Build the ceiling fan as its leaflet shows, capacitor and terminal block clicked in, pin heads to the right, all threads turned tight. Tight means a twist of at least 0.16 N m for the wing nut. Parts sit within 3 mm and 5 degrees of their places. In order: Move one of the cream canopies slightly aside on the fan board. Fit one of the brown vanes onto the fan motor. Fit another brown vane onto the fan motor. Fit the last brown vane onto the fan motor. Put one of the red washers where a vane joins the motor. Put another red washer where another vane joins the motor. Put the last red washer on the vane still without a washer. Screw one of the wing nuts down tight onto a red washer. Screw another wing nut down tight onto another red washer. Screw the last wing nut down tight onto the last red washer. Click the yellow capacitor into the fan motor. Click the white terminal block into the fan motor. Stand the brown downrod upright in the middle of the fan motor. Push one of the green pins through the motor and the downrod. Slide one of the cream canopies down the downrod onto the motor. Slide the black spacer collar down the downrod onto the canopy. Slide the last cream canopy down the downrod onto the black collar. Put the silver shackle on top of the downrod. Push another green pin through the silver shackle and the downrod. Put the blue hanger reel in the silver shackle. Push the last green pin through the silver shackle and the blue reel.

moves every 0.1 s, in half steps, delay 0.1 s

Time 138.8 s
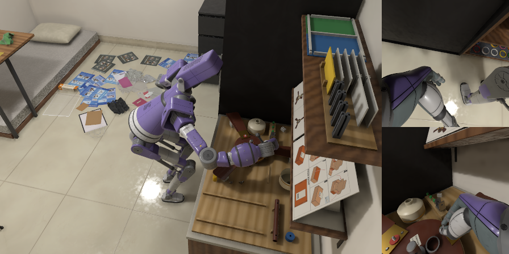C545 R599826539475581553591501541000t515538624i516555625m506545563r490543555e518803494 L481937688442561445435425486096t515512623i521394624m504394625r487393622e438840708

R498494504449500477500t500497500m500501504r500499505
R501498503449500477500t500498500m500500505r500497506
R500498504449500477500t500499500m500498507r500498506
R498498504451500478500r500499505e496484498
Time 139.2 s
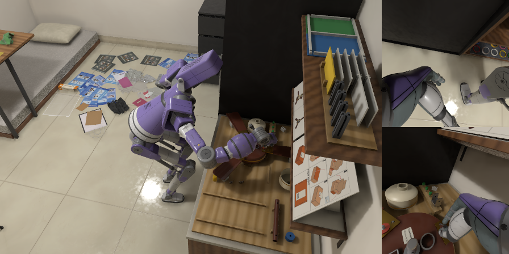C545 R599826538491598519591500541005t515534624i516560625m506546567r490541560e516799493 L481937688442561445435425486096t515512623i521394624m504394625r487393622e438840708

R499498502454508480500m500499504r500500504
R502498501477546492500m500500502
R503502499506586501500m500500502
R503500495521606500500r500500501
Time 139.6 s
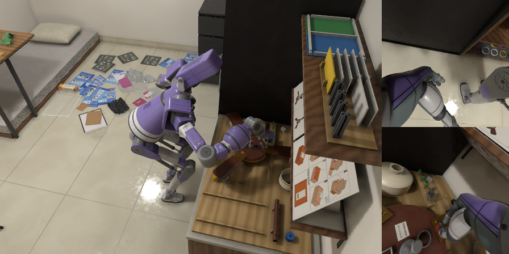C545 R599825537503600491596500528004t515533624i515561625m507543573r490540565e516797493 L481937688442560445435425486096t515512623i521394624m504394625r487393622e438840708

R500500496525612495500e530500516
R497500496524610490500
R497500496520612488500
R498500499517610486500e553502540
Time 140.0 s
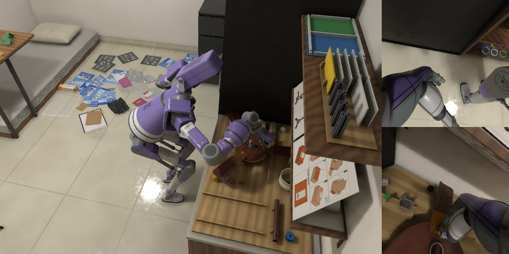C545 R600825537505600506587499450005t515532624i515561626m507543574r490540566e522798496 L481937688442561446435425486096t515512623i521394624m504394625r487393622e438840708

R497502501512610486500t501500501e556482544
R495502504506596489500e551444544
R497502505501584494500t502501500e542416541
R499500502500570496500t502501500e535412544
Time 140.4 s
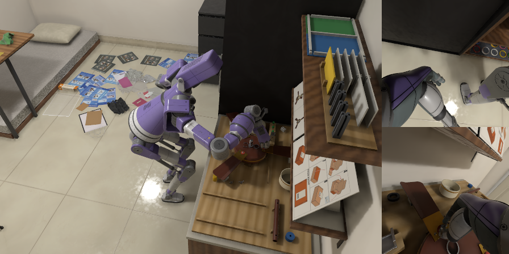C545 R599825537520598506527500404006t514532625i515562626m507543574r490540566e533793505 L481937688442561446435425486096t515512623i521394624m504394625r487393622e438840708

R498498499499544497500
Rt503501500
hold
Rt502502500
